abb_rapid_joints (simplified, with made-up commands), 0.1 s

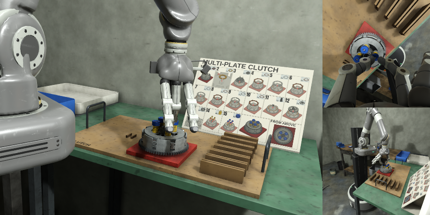R joints -31 17 -33 125 1 48 97, 480 8 131, 0 0 -100, -51 -86 0, 6, tips 0 -16 176, 30 124 157, 0 14 178, -30 123 158. Torso joints 781. Camera -69 -545 360, 66 71 -25, 74 -66 7
MoveAbsJ [-30.6,16.8,-32.6,125.3,1.2,47.8,97.0], v10, fine, tool0;
g_MoveTo 6.3;
Set_thumb [0.0,-15.9,175.8];
Set_index [30.3,124.3,157.3];
Set_middle [0.0,13.8,177.9];
Set_ring [-30.3,123.2,158.4];
Set_torso [781.4];

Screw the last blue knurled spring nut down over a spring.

MoveAbsJ [-25.5,16.2,-26.9,125.1,-1.2,47.5,73.3], v300, fine, tool0;
g_MoveTo 7.0;
Set_thumb [0.0,-16.2,175.8];
Set_index [30.3,125.2,157.1];
Set_middle [0.0,14.6,178.5];
Set_ring [-30.3,125.9,155.5];
